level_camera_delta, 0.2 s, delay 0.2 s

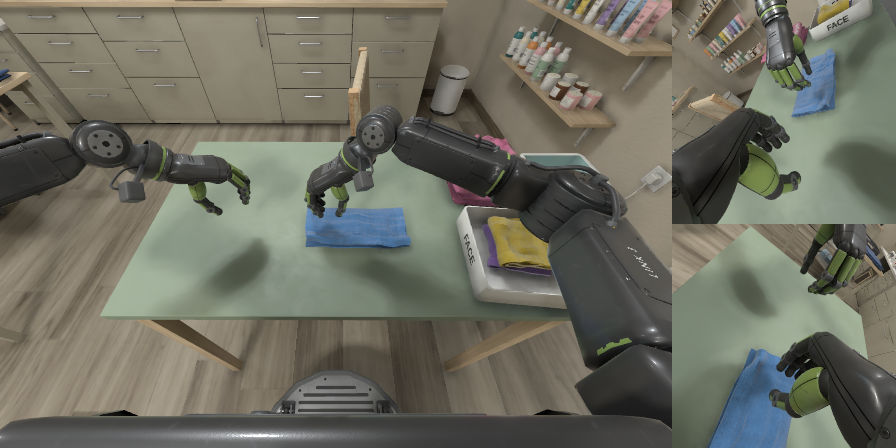R -14 442 381, 9 100 -3, -98 9 15, 26, tips 15 27 124, 21 67 125, 4 67 125, -13 68 122, -27 70 110. L -226 407 372, 13 99 4, -86 13 -49, 43, tips 15 -18 124, 21 -76 125, 4 -76 125, -12 -77 122, -28 -78 109. Base. Head 0 52. Camera 523, 0 79 62, 100 0 0

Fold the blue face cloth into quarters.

R456512507501478498500t500500500i500500500m500501500r500501500l500500500 L481499508502515500503t500502500i500499500m500498500r500498500l500499500
